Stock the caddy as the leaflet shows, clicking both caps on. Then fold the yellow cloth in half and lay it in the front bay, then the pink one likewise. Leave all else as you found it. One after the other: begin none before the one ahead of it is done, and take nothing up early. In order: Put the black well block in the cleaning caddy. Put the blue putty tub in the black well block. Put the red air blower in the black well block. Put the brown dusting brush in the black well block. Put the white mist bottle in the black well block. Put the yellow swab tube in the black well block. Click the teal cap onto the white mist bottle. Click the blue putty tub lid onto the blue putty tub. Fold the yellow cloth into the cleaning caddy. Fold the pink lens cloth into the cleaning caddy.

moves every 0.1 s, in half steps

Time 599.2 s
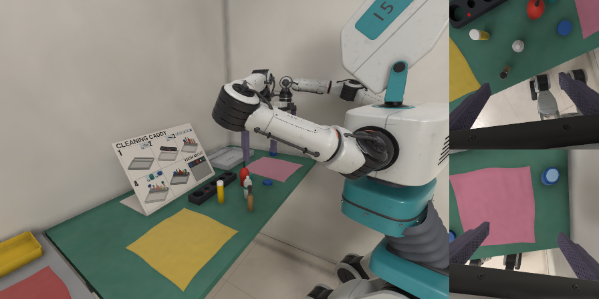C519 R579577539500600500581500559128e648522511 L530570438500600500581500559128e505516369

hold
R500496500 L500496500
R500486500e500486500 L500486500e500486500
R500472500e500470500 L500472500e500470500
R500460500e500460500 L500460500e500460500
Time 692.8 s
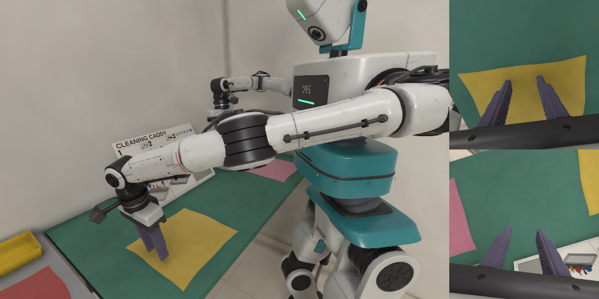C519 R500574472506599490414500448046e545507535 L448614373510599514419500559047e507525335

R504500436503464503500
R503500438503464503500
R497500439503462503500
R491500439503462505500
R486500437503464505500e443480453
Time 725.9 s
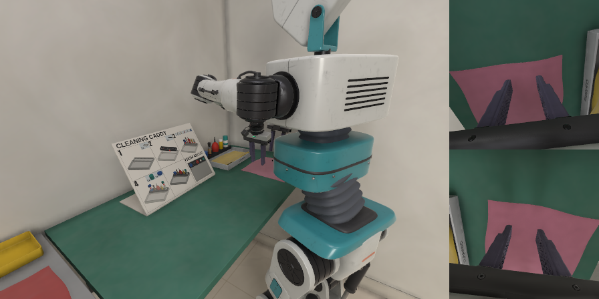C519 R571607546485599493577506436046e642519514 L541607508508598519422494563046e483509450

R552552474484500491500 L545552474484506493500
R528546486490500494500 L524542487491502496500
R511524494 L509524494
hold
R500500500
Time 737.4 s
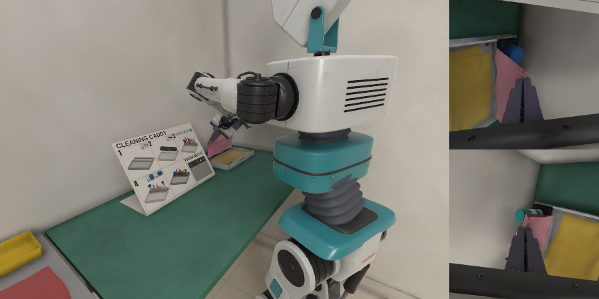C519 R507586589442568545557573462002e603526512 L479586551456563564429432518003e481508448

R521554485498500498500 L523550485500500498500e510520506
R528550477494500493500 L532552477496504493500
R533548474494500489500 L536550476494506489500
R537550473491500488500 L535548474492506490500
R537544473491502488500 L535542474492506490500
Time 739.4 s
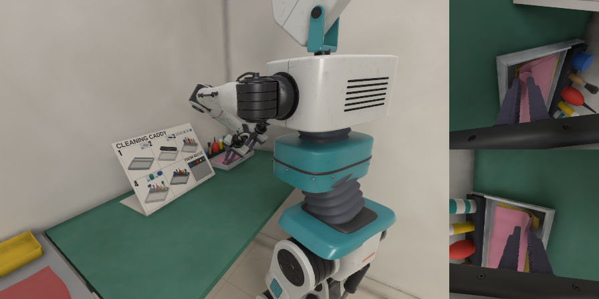C519 R528612574455582536567557453014e618531514 L500612536472576559422447531017e481517449

R510476488 L508476488
R514458481500500498507 L516458480500500498505
R518448478 L520450477
R519446475497500495519 L518446478497502497519
R519436475492500490500 L517436476492504492500
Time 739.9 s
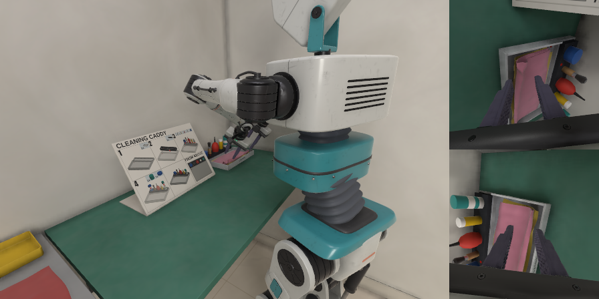C519 R532600569458584535569555452040e626524515 L504600530474577558421449533041e478509447

R517426476489500486519 L519426475489506486519
R517422474488500482500 L519422475488508484500e473438471
R517432476488500484500 L518432478489508486500e477448472
R509460486492500492500 L510462488494504491500e488472484
hold
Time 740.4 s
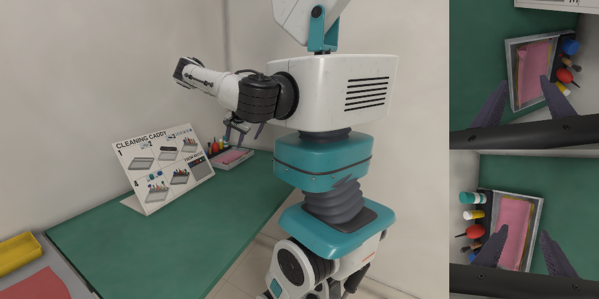C519 R536584563467590528574543448059e627513516 L508584525486584553418461541060e471495440

hold
hold
hold
hold
hold
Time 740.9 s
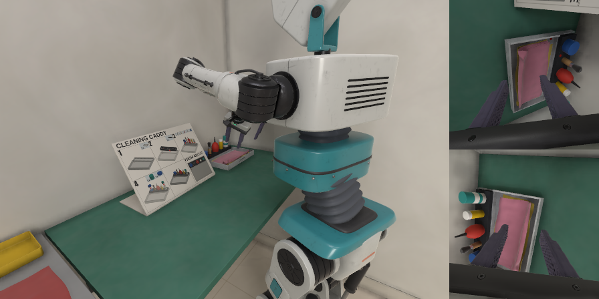C519 R536584564467590527574542448059e627513516 L508584525486584553418461541060e471495440

L500500500
hold
hold
hold
hold
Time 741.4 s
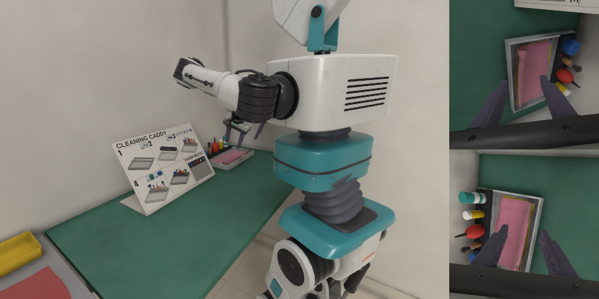C519 R536584564467590527574542448059e627513516 L508584525486584553418461541060e471495440

done
